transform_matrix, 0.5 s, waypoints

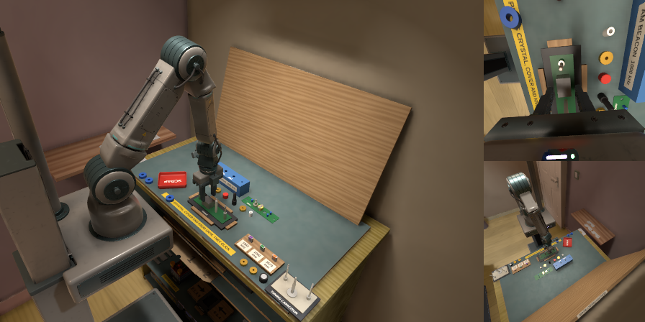R 414 16 890, 1 0 -100, 100 3 1, 41. Base. Camera -179 -739 1700, 59 58 -56, 73 -68 7
matrix: -0.031 1.000 0.006 0.414 1.000 0.031 -0.001 0.016 -0.001 0.005 -1.000 0.890; gripper: 0.041
base: 0.000 0.000 0.000

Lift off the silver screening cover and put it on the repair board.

matrix: -0.032 0.999 0.005 0.414 0.999 0.032 -0.001 0.016 -0.001 0.004 -1.000 0.859; gripper: 0.042
